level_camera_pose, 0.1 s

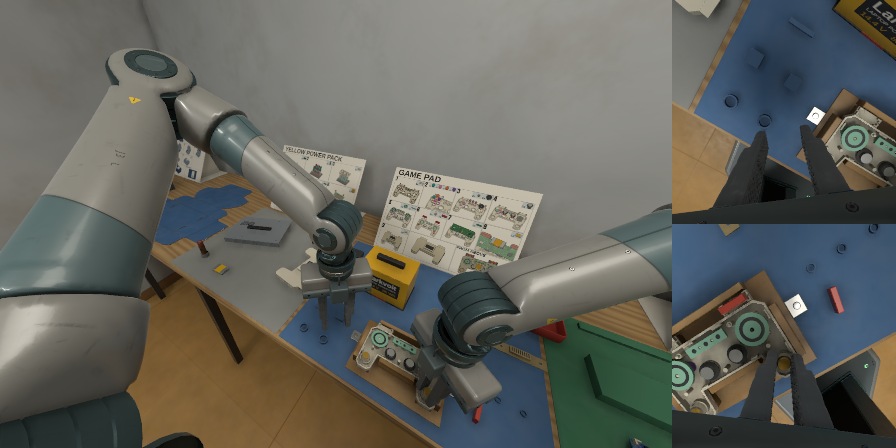R 175 503 174, 0 100 0, 33 0 -95, 17. L -1 464 295, 0 100 0, 99 0 15, 40. Base. Camera 545, 0 56 83, 100 0 0
R544626293500600500533500405017 L500616324500600500599500515040 B500500500

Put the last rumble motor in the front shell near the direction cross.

R544626293500600500532500405015
